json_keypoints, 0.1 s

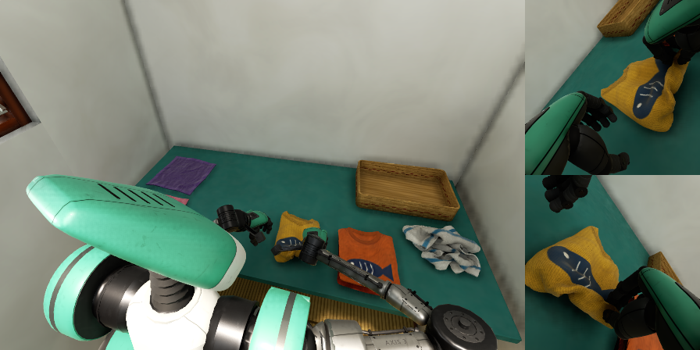R 454 -215 877, 16 -17 -97, 97 22 12, 0, tips 16 42 123, 20 57 126, 5 56 126, -13 48 122, -27 50 110. L 441 -36 906, 7 -3 -100, -93 37 -8, 48, tips 15 -15 125, 21 -79 125, 4 -78 126, -13 -79 122, -28 -81 109. Base. Camera -109 -244 1651, 74 26 -62, 30 -95 -4
{"right": {"points": [435.3, -194.6, 993.8, 444.4, -217.7, 876.0, 463.7, -213.2, 878.3], "thumb": [15.9, 41.8, 122.6], "index": [20.2, 57.3, 126.2], "middle": [4.5, 56.0, 126.1], "ring": [-12.6, 48.4, 121.6], "little": [-27.2, 50.3, 109.6]}, "left": {"points": [432.1, -32.7, 1026.1, 409.1, -23.3, 903.9, 472.3, -48.4, 909.1], "thumb": [15.3, -15.3, 124.7], "index": [20.7, -78.5, 125.3], "middle": [3.9, -78.3, 125.5], "ring": [-12.8, -78.8, 121.6], "little": [-27.9, -80.9, 109.3]}, "base": [0.0, 0.0, 0.000]}

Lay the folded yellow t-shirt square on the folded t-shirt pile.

{"right": {"points": [443.6, -196.6, 1006.7, 449.5, -223.2, 889.4, 469.0, -219.0, 891.1], "thumb": [20.5, 77.6, 101.4], "index": [19.6, 31.4, 113.9], "middle": [4.8, 41.4, 119.0], "ring": [-12.9, 47.6, 122.1], "little": [-27.1, 50.7, 109.6]}, "left": {"points": [432.1, -32.9, 1026.1, 409.0, -23.3, 903.9, 472.3, -48.5, 909.1], "thumb": [15.4, -15.1, 124.7], "index": [20.6, -78.7, 125.3], "ring": [-12.7, -79.0, 121.6], "little": [-27.9, -81.0, 109.3]}, "base": [-0.1, -0.1, 0.000]}
